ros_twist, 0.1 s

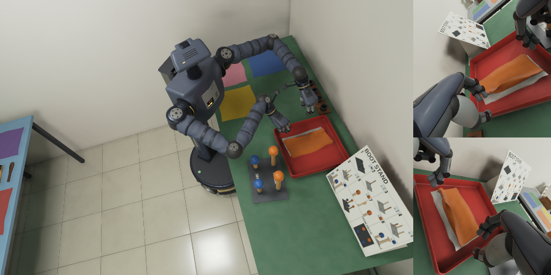R 499 91 148, 3 -1 -100, 99 -12 3, 24, tips 15 27 124, 23 67 125, 6 66 125, -10 40 66, -21 39 60. L 562 259 148, 4 -1 -100, -84 54 -4, 25, tips 15 -27 124, 24 -67 125, 6 -67 125, -10 -40 66, -22 -40 59. Base. Camera 837 -674 1489, -43 32 -84, 81 55 -21

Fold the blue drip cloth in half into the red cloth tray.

right_twist: {linear: {x: 0.000, y: 0.000, z: 0.000}, angular: {x: 0.00, y: 0.00, z: 0.00}}
right_gripper: {position: 0.024}
right_thumb: {thumb_x: 0.000, thumb_y: 0.000, thumb_z: 0.000}
right_index: {index_x: 0.000, index_y: 0.000, index_z: 0.000}
right_middle: {middle_x: 0.000, middle_y: 0.000, middle_z: 0.000}
right_ring: {ring_x: 0.000, ring_y: 0.000, ring_z: 0.000}
right_little: {little_x: 0.000, little_y: 0.000, little_z: 0.000}
left_twist: {linear: {x: 0.000, y: 0.002, z: 0.003}, angular: {x: 0.00, y: 0.00, z: 0.00}}
left_gripper: {position: 0.025}
left_thumb: {thumb_x: 0.000, thumb_y: 0.000, thumb_z: 0.000}
left_index: {index_x: 0.000, index_y: 0.000, index_z: 0.000}
left_middle: {middle_x: 0.000, middle_y: 0.000, middle_z: 0.000}
left_ring: {ring_x: 0.000, ring_y: 0.000, ring_z: 0.000}
left_little: {little_x: 0.000, little_y: 0.000, little_z: 0.000}
cmd_vel: {linear: {x: 0.000, y: 0.000}, angular: {z: 0.39}}
